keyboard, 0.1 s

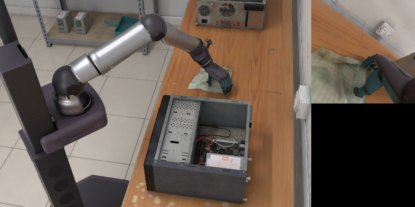R 211 1238 1383, 3 100 -2, 88 -3 -47, 68, tips 15 0 123, 21 83 126, 4 83 125, -13 84 122, -28 86 110. Camera 1252, -5 69 72, 100 7 0

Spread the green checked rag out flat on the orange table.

> d3 s1 z12 thumb 0 -2 0 index 0 2 0 middle 0 2 0 ring 0 3 0
